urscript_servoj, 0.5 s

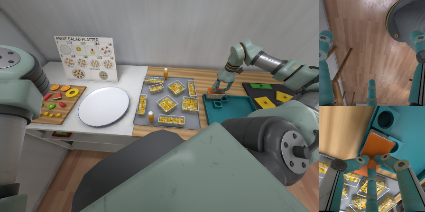R joints 120 100 -121 104 -131 108 12, 297 -588 107, 1 -1 -100, -75 66 -1, 10, tips 0 -14 146, 11 6 146, -11 6 146. L joints 98 -19 70 131 23 128 108, 300 378 274, 0 0 -100, 0 -100 0, 142, tips 0 82 147, 71 -41 147, -71 -41 147. Torso joints 379. Base. Head -31 54. Camera 86 -41 584, 50 -30 -81, -52 -85 0
servoj([2.0861, 1.7515, -2.1080, 1.8229, -2.2825, 1.8928, 0.2089]) # right
rq_move(238) # right
set_thumb([0.000, -0.014, 0.146]) # right
set_index([0.011, 0.006, 0.146]) # right
set_middle([-0.011, 0.006, 0.146]) # right
servoj([1.7085, -0.3239, 1.2134, 2.2902, 0.4071, 2.2279, 1.8897]) # left
rq_move(0) # left
set_thumb([0.000, 0.082, 0.147]) # left
set_index([0.071, -0.041, 0.147]) # left
set_middle([-0.071, -0.041, 0.147]) # left
set_torso([0.379])
set_base([0.000, 0.000, 0.0000])
set_head([-0.5459, 0.9480])

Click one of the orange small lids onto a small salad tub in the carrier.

servoj([2.0826, 1.7496, -2.1488, 1.8109, -2.2517, 1.8272, 0.2432]) # right
set_thumb([0.000, 0.006, 0.134]) # right
set_index([-0.014, -0.008, 0.128]) # right
set_middle([0.014, -0.008, 0.128]) # right
servoj([1.7090, -0.3243, 1.2128, 2.2917, 0.4070, 2.2271, 1.8887]) # left
set_base([0.000, 0.000, -0.0003])
